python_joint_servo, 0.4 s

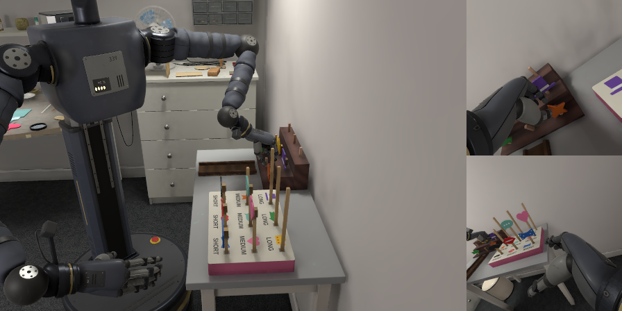R joints 41 44 -54 59 140 -65 -33, 545 -212 126, -39 80 -46, 88 47 8, 96, tips 15 -12 123, 21 106 124, 4 106 125, -13 107 122, -28 104 102. L joints 75 72 -122 124 12 -83 129, 414 408 88, 14 15 -98, -65 -73 -21, 5, tips 15 -32 125, 16 -62 126, 6 -43 74, -10 -40 66, -21 -39 59. Torso joints 676. Base. Camera 1164 -497 719, -64 62 -46, 70 71 -1
right.servo_j([0.721, 0.775, -0.944, 1.023, 2.444, -1.133, -0.578])
right.gripper.move(0.096)
right.move_thumb(0.015, -0.012, 0.123)
right.move_index(0.021, 0.106, 0.124)
right.move_middle(0.004, 0.106, 0.125)
right.move_ring(-0.013, 0.107, 0.122)
right.move_little(-0.028, 0.104, 0.102)
left.servo_j([1.317, 1.250, -2.132, 2.166, 0.201, -1.450, 2.249])
left.gripper.move(0.005)
left.move_thumb(0.015, -0.032, 0.125)
left.move_index(0.016, -0.062, 0.126)
left.move_middle(0.006, -0.043, 0.074)
left.move_ring(-0.010, -0.040, 0.066)
left.move_little(-0.021, -0.039, 0.059)
torso.move(0.676)
base.move(0.000, 0.000, 0.000)

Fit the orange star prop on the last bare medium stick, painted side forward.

left.servo_j([1.252, 1.201, -2.137, 2.102, 0.159, -1.428, 2.305])
left.move_index(0.015, -0.062, 0.126)
left.move_ring(-0.010, -0.040, 0.065)
left.move_little(-0.021, -0.040, 0.059)
